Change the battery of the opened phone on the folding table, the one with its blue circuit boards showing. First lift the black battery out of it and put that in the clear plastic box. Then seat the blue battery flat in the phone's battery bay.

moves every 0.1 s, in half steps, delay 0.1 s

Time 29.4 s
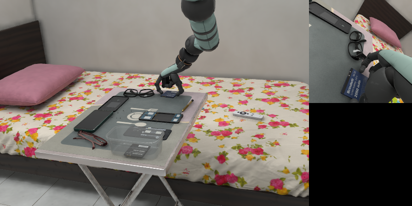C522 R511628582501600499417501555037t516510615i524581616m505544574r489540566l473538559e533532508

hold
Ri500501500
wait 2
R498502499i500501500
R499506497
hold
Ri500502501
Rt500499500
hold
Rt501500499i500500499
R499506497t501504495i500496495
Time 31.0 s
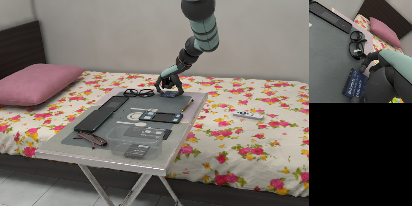C522 R511629582500600499417501555033t516513612i524579613m505544574r489540565l473538559e533532508

R500504500m500500497r500500497
Rm500500497r500500497l500500498
hold
R500500500m500500497r500501498l500500498
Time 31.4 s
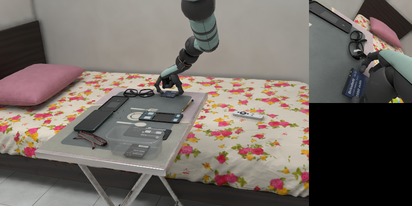C522 R511629582500600499417501555033t516513611i524579612m505544569r489540561l473538556e533532508

R500496500
R500492500
R500490500i500497499m500500498r500501499l500501499
R502484501t500503499i500496499l500501499
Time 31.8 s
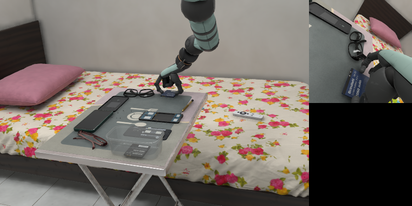C522 R511628582500600499417501556031t515515612i524579613m505544566r488541559l473538554e533533507

R501480498
R501484498r500500499l500501499
hold
hold
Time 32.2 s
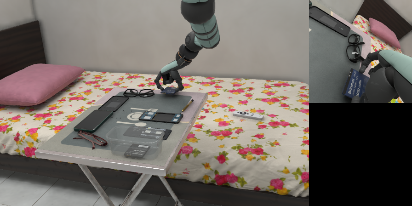C522 R511625582501600499417501556031t515514611i524578613m505544565r488542558l472539553e532534505

hold
R495492485500510500500
R492484469500522500500
R488484448497536501500
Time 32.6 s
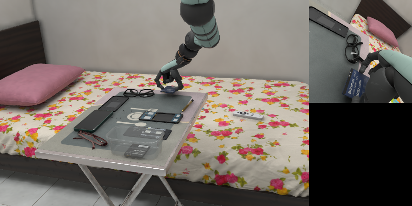C522 R511623580501600499420501560031t515514611i524578613m505544565r488542558l472539553e531535502

R490482441496546502500
R488484438496548502500
R489490436496548502500
R488494438497548501500
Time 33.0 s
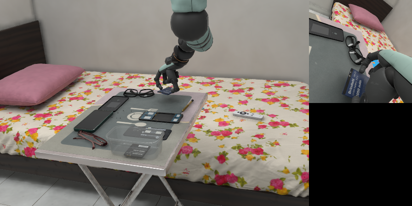C522 R509620567498600496445502583031t515514611i524578613m505544565r488542558l472539553e523539477

R489498436499548502500
R487500435498548503500
R489500436498548503500
R491500444499544502500
